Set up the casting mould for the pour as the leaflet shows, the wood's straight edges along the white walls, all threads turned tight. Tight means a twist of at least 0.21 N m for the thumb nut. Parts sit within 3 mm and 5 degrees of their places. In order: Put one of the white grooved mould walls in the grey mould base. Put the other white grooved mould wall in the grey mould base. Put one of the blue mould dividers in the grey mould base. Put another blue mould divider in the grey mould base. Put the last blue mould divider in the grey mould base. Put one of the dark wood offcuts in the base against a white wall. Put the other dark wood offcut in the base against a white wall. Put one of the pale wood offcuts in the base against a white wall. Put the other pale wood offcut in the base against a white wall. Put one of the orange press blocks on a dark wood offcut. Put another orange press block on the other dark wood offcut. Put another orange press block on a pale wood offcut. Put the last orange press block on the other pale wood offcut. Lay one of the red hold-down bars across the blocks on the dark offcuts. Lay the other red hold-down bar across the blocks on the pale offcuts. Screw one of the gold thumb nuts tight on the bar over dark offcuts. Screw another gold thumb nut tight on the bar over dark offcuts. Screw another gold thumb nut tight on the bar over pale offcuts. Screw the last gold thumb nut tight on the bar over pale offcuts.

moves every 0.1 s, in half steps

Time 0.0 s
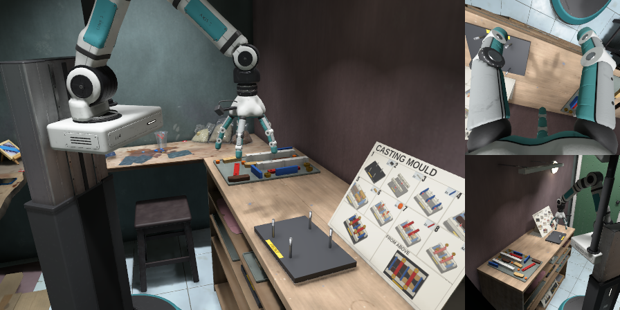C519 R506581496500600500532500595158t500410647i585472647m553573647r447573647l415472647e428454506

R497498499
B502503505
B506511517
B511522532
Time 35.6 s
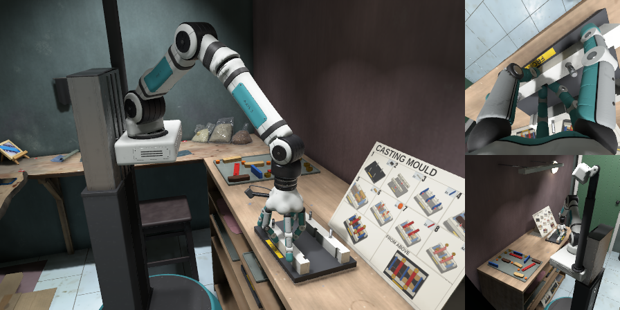C519 R528635455497600499595503532023t500479647i590470645m510515646r490515646l400468640e471506506

hold
hold
R498496501
hold
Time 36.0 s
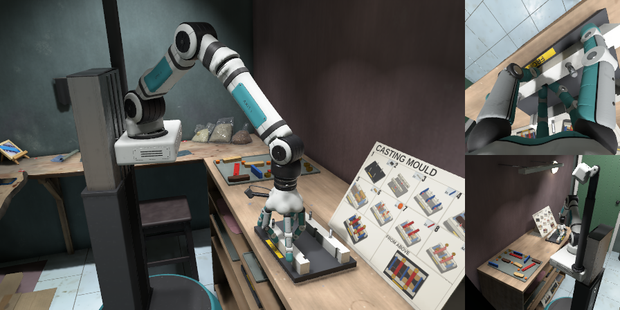C519 R528635455497600499595503532022t500479647i590470645m510515646r490515646l400468640e471506506

hold
hold
hold
hold
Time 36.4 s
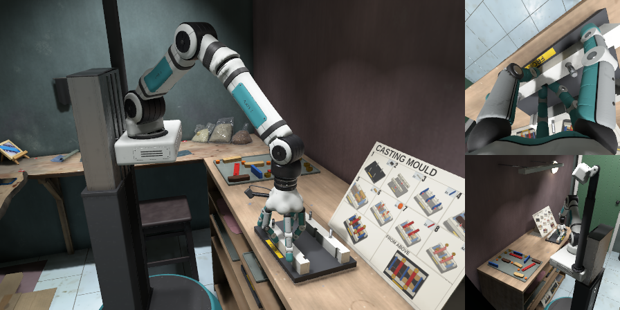C519 R528635455497600499595503532022t500479647i590470645m510515646r490515646l400468640e471506506

hold
hold
R498498501t500515492m503491497r497491497
R498500501t500505498m501497499r499497499
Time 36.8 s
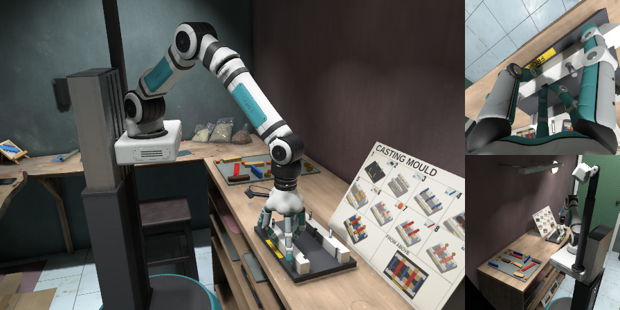C519 R528635455497600498595503532023t500479647i590470645m510515646r490515646l400468640e471506506

R498502501t500499500m501500500r499500500
Rm501501500r499501500
Rt500500499r498501500
Rt500500499m501501500
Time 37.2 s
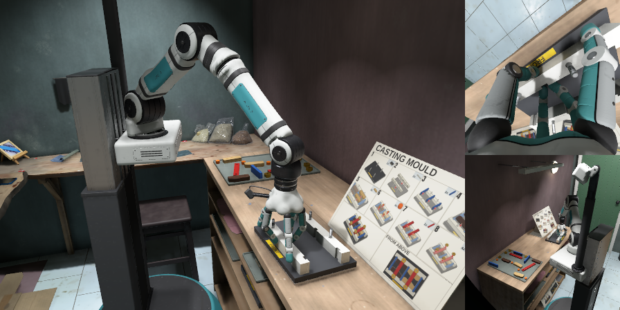C519 R528636454497600498595503532026t500477647i590470645m510517646r490517646l400468640e471506506

Rt500497500m503502500r497502500
Rt500495500i509497495m505505500r495505500l495498496
Ri513496492l494498495
Rt500499500i515495491r497503501l491497492
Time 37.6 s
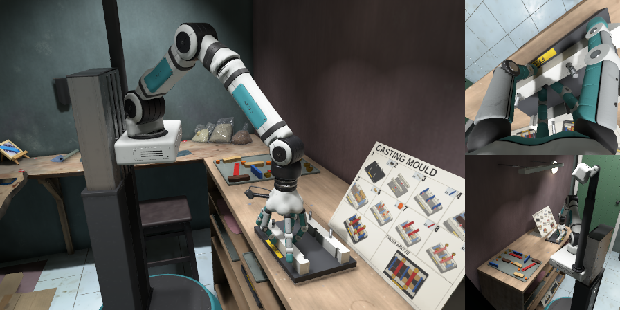C519 R528636454497600498595503532037t500472647i599468640m514521646r485521646l396466637e471506506

Rt500501500i513496491l492497493
Ri510497492m501500500l493498494
Rt500501500r500499500
Ri504499496l498499498
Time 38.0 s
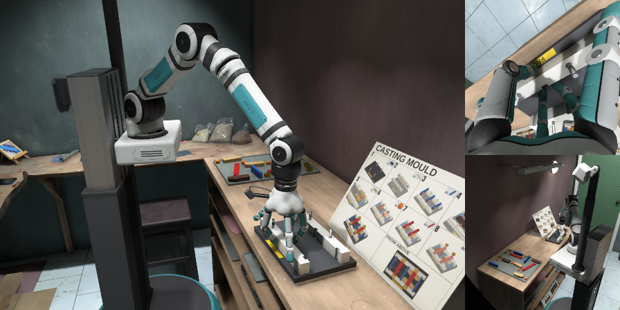C519 R528636454497600498595503532037t500473647i609464633m516521646r485521647l388464630e471506506

R496488501
R497462503
R500438513i502499498
R506436553
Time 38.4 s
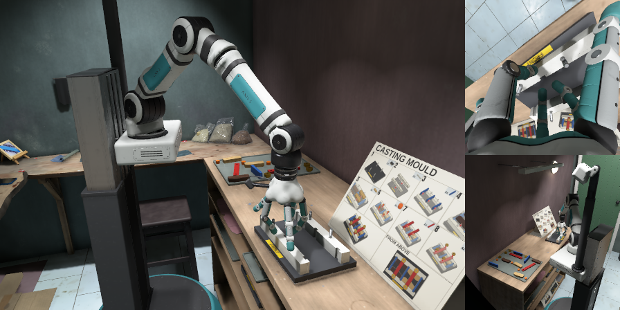C519 R528627457497600498595503532037t500474647i609464633m516521646r485521647l388463629e469502508

R513450595501504502500t500503500i504499496m499499500r501498500
R515468620501518502500t500506500i504499496m497497500r503496500
R516482628500530500500r503496500
R516488628501536497500t500505500m497496500r503496500
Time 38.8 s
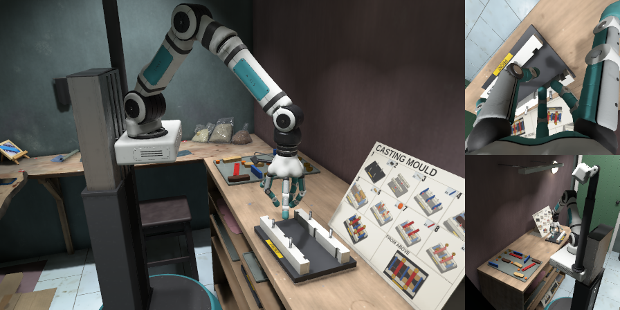C519 R533621483497600498599504516028t500479647i609465632m513519646r487518647l388463629e467493521

R518492627501540497500t500501500m499498500r501499500
R516496628502544499500t500505498i503499497m498497499r503496498l501501501
R516498628502546499500t500501500i504499496m499498500r501499500l499500500
R518500627502548499500
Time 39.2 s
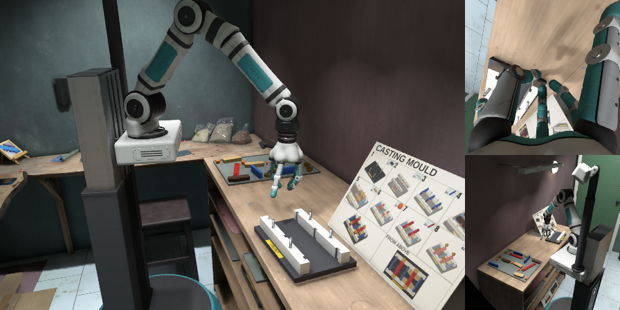C519 R537620511497600499598503483022t500482646i609465632m512516646r489515646l387463629e468488534

R518502627502550499500
R518504627501552497500t500499500
R516504628501552497500
R517506626501552497500
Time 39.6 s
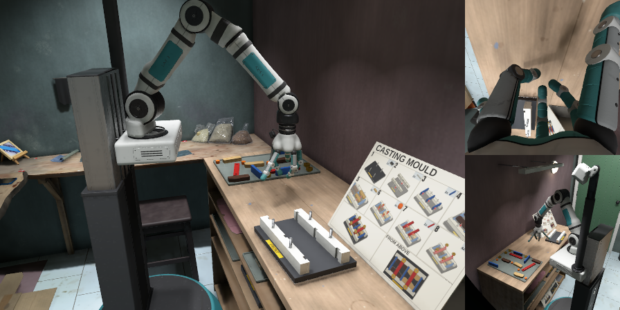C519 R542621540498600499584501446023t500481647i609465632m511516646r489516647l388464630e469488545

R517508626501552497500
R517510626501550497500
R517512626502548499500
R517516626502546499500
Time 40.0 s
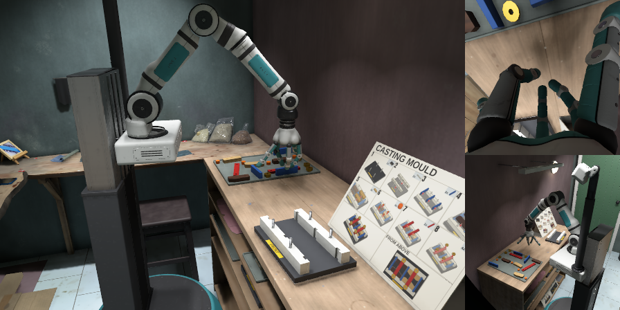C519 R546624568499600499558500419023t500481647i609465632m511516646r489516647l388464630e473490557

R517520624501542497500
R517526619501538497500
R515530607502534499500
R510536577502522499500
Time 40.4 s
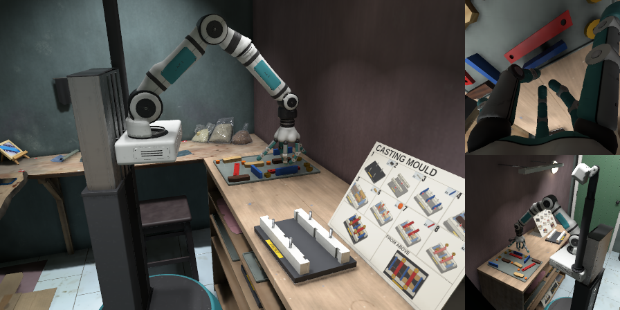C519 R550630590499600499536499407023t500481647i609465632m511516646r489515647l388464630e478497570

R505536545501512497500
R502522518
R499504503502500499500
hold
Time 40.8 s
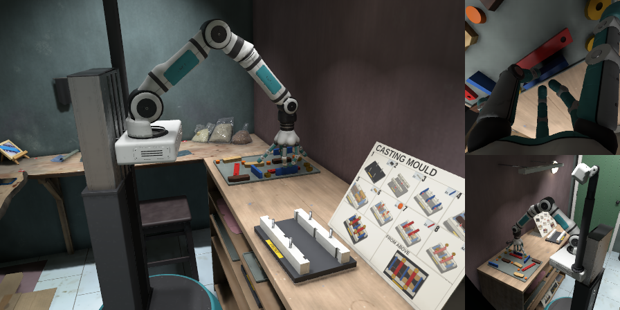C519 R551635597500600499531499405023t500481647i609465632m511516646r489515647l388464630e481501574

R499498496
hold
hold
R499498496
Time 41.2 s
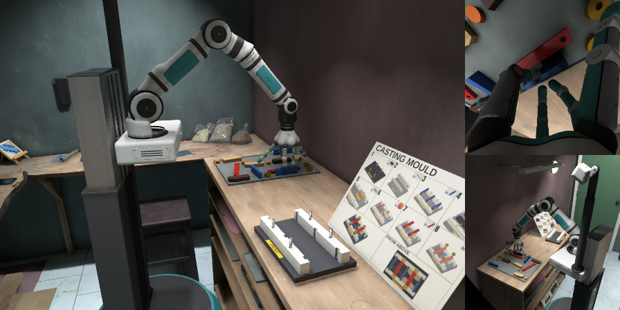C519 R551635597500600499531500405023t500481647i609465632m511516646r489515647l388464630e481501573

hold
R499498496
hold
hold
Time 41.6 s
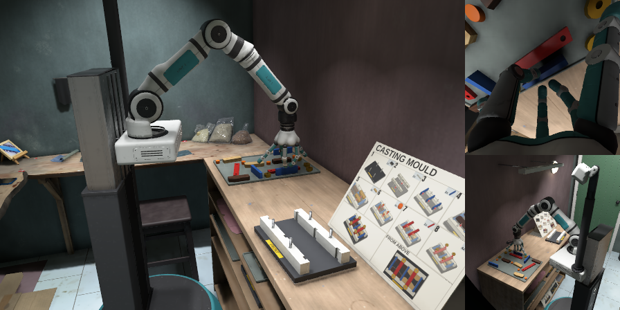C519 R551635596500600500531500405023t500481647i609465632m511516646r489515647l388464630e481501573

hold
R499500498
R501504497502500499500
R501512497
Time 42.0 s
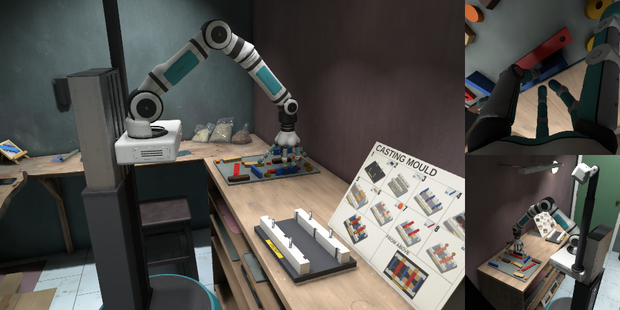C519 R551636596500600500531500405023t500481647i609465632m511516646r489515647l388464630e481502573

R499518498
R497520499
R497518499
R499510498
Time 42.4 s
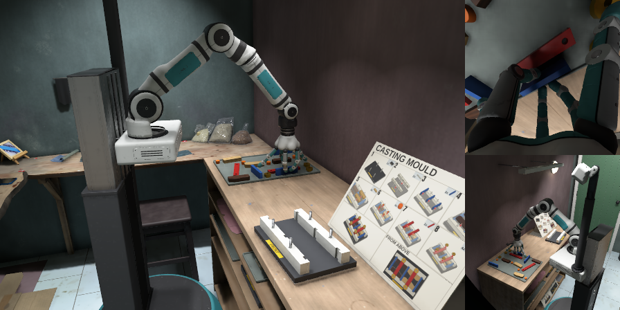C519 R551640596500600500531500405023t500481647i609465632m511516646r489515647l388464630e483504574

hold
hold
Rt500502500i503499497m499499500r501498500
Rt500505500m497496500r503496500
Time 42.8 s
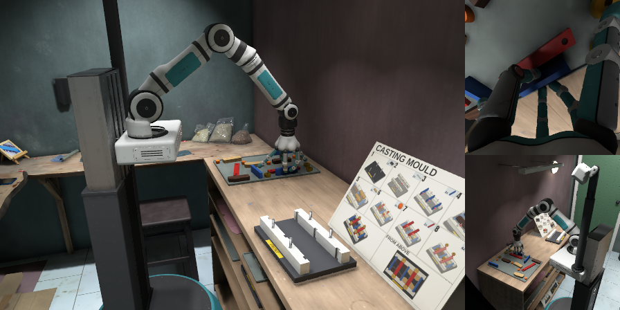C519 R551641596500600500531500405021t500482647i609465632m511515647r489515647l388464630e484505574

Rt500505500r503496500
Rt500505500m497496500r504495500
Rt500505500m497496500r504495500
Rt500500499m497496500r501498500
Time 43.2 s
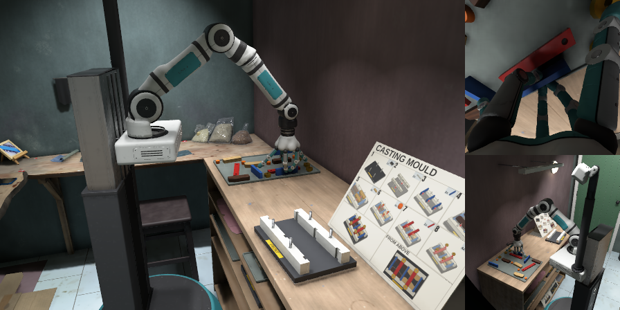C519 R551640596500600500531500405012t500486648i609465632m508511647r492511648l388464630e484505574

Rt500504497m498498498r502496497
Rt500509495i501499499m496495496r505493495l501500501
Rt500514493i498500502m494492494r507490493l504501504
Rt500514492i495501504m494491494r507490493l507502506
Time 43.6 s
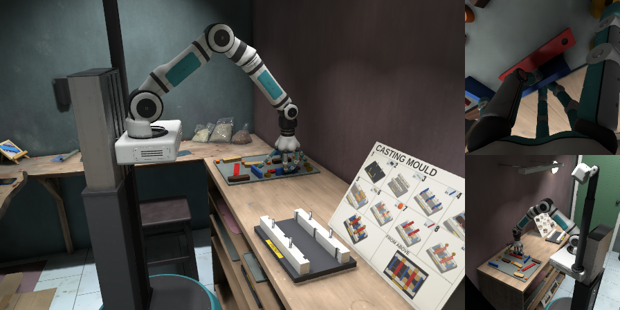C519 R551641596500600500531500405010t500488646i608465633m507511647r493511647l391464632e484505574

Ri493502505m494490494r507489493l507502506
Ri494502505l506502505
Ri494502504l505502504
Ri494502504l504501503
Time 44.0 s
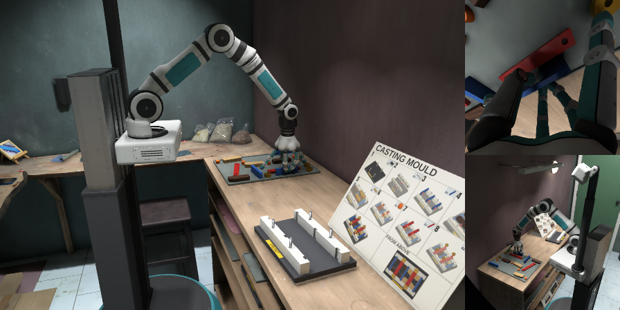C519 R551641596500600500531500405009t500488646i602467638m507511646r493510647l397467638e484505574

hold
R497494497i496502503r506489493
R496470489
R494444472
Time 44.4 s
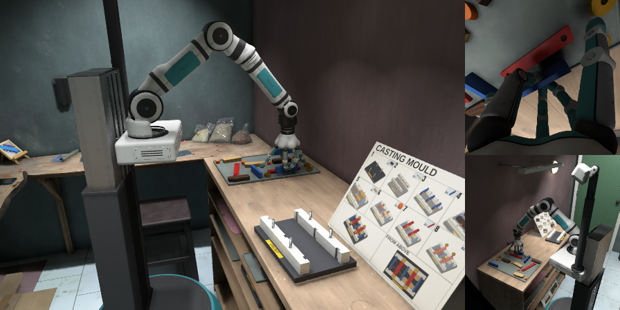C519 R551636595500600500531500405009t500488646i596469643m507511646r493510647l400467640e482503573

R490434438i500500499m495490494
R485440405
R482452385i500500499m495490493l501501501
R480462380i496501502r506488493
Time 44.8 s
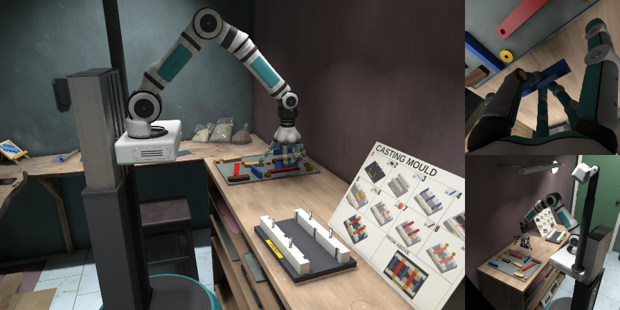C519 R548625574500600501531501405009t500488646i595469642m507510646r493510647l400467640e475493563

R480470378498498501500i494502503
R481476375
R480482373
R480486373
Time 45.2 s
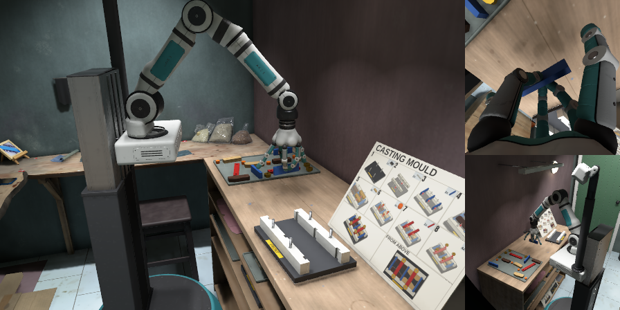C519 R543620547500600501532501405009t500487646i590471645m507510646r493510647l401468640e470488551

R481488375
R479492376t500513493m496490494r505489493
R478494374498498501500
R480498373
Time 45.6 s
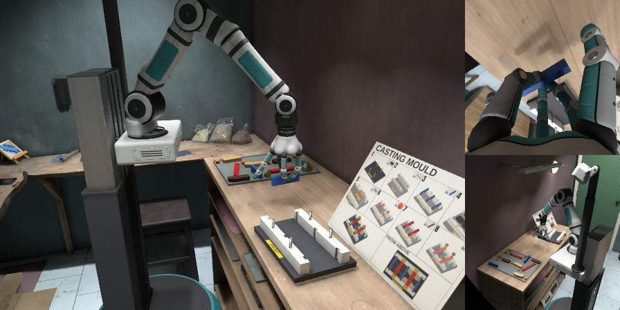C519 R539619519500600501533501406009t500487647i590471645m507510646r493510647l401468640e467487540

R481502375
R480506378
R480514380
R482520390
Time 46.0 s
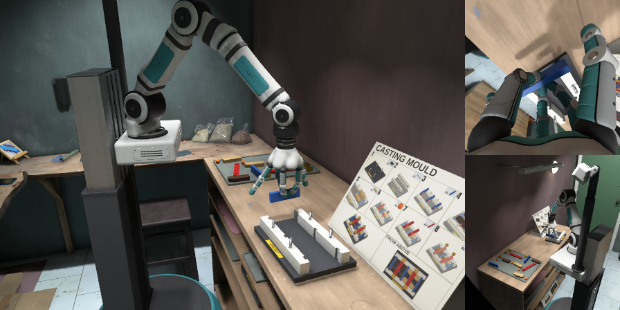C519 R535621496500600501533501406009t500487647i590471645m507510646r493510647l401468640e467490528

R486530420
R491534452
R495522480
R499506496
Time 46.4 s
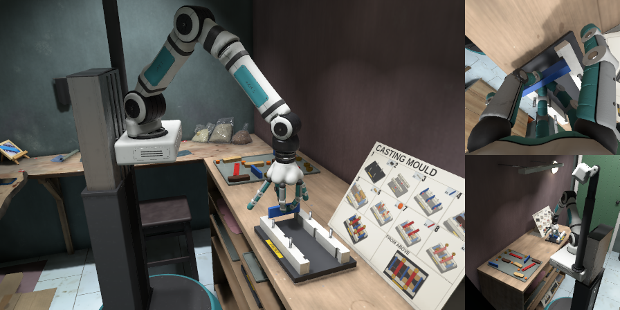C519 R533627483500600500533501406009t500487647i590471645m507510646r493510647l401468640e469494521

R498498501
Rt500514492m496490495r504489494
hold
hold
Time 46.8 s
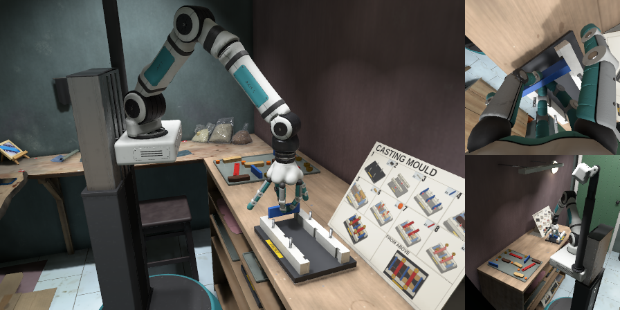C519 R533627483500600500533500406009t500487647i590471645m507510646r493510647l401468640e469494521

R499498503
R497498503
R497496503
hold
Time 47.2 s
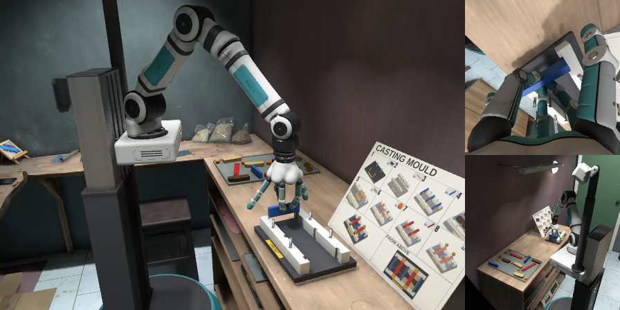C519 R533627484500600500533500406009t500487647i590471645m507510646r493510647l401468640e469494521

R498498501
hold
R498500501497498499500
R497500499490498497500m497490494r503488493
